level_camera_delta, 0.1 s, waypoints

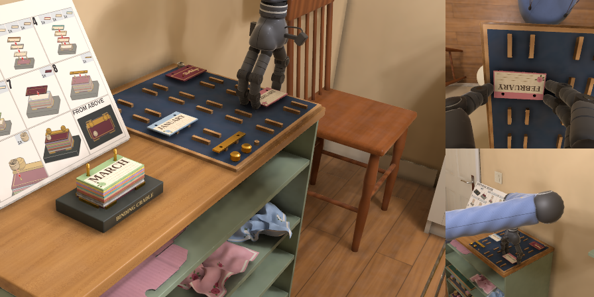R 132 517 1285, -1 100 -1, -55 -1 -83, 98, tips 0 -63 177, 15 58 178, -15 58 178. Camera 1346, 3 46 89, 100 -7 0

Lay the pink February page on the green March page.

R501502500501500500485t500509500i500496500m500495501
